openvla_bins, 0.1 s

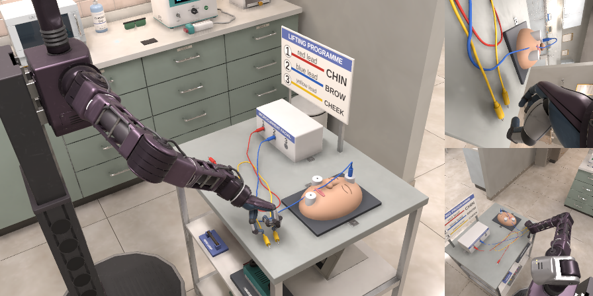R 126 232 1219, 24 97 -3, 95 -23 19, 12, tips 14 22 90, 14 57 92, 5 36 62, -8 33 55, -17 33 50. Base. Camera 938, -8 -82 -57

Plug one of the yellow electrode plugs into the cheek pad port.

129 128 128 128 128 128 38 128 128 128 128 128 128 128 128 128 128 128 128 128 128 128 128 128 128
